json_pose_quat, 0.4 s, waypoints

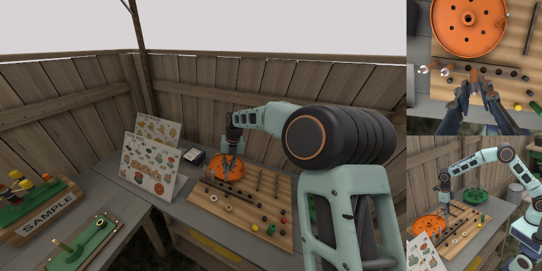R 443 398 195, 1 1 -100, 58 -82 0, 20. Base. Camera -12 192 727, 64 52 -57, 63 -77 0
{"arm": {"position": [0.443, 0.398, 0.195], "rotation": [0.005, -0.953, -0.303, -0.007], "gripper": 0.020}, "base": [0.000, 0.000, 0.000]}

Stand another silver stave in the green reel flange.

{"arm": {"position": [0.495, 0.242, 0.211], "rotation": [0.004, -0.969, -0.245, -0.006], "gripper": 0.000}}
